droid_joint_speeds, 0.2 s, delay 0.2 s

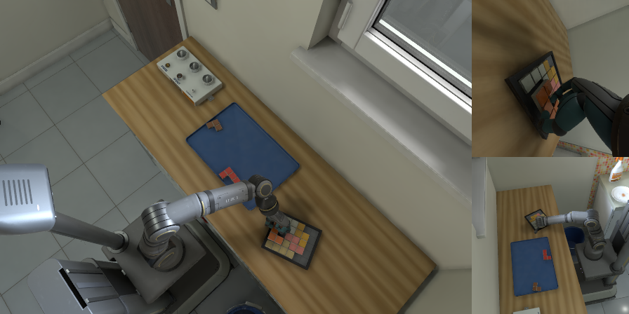R joints -2 11 -20 100 -43 68 58, 403 -230 34, -40 -16 -90, 38 -93 0, 12, tips 14 22 91, 14 55 92, 6 37 53. Torso joints 375. Base. Camera 195 -253 1119, 25 28 -93, 74 -67 0

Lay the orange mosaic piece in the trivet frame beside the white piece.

[0.01, -0.11, -0.01, 0.15, 0.01, -0.22, 0.10, 1.00, 0.000, 0.000, 0.000, 0.000, 0.000, 0.000, 0.000, 0.000, 0.000, 0.000, 0.000, 0.000, 0.00]
